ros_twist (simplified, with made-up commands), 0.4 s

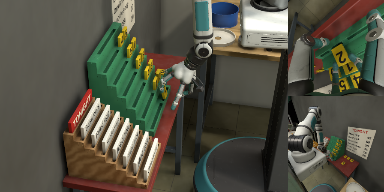R 420 157 70, 48 -5 -87, 87 -10 49, 66, tips 0 -39 146, 98 -31 141, 27 32 146, -26 33 146, -97 -32 140. Base. Camera 287 1773 1191, 12 -81 -58, -99 -14 -1

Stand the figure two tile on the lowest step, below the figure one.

twist: {linear: {x: 0.021, y: 0.001, z: -0.018}, angular: {x: 0.00, y: 0.02, z: -0.03}}
gripper: {position: 0.064}
thumb: {thumb_x: 0.000, thumb_y: 0.000, thumb_z: 0.000}
index: {index_x: 0.000, index_y: 0.000, index_z: 0.000}
middle: {middle_x: 0.000, middle_y: 0.000, middle_z: 0.000}
ring: {ring_x: 0.000, ring_y: 0.000, ring_z: 0.000}
little: {little_x: 0.000, little_y: 0.000, little_z: 0.000}
cmd_vel: {linear: {x: 0.000, y: 0.000}, angular: {z: 0.000}}
